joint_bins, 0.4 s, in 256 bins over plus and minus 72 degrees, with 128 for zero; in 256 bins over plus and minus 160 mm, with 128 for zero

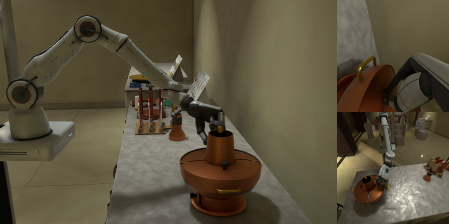R joints -9 41 93 -109 35 55, 819 -28 201, 21 -68 -70, 96 28 2, 7, tips 21 44 177, 22 82 178, 9 64 89, -14 60 80, -31 59 72. Torso joints 586. Base. Camera 694 -1281 688, -5 96 -27, 100 5 -1

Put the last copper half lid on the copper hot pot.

128 128 128 128 128 128 24 126 105 134 125 151 136 128 128 128 128 128 128 128 128 128 128 128 128 128
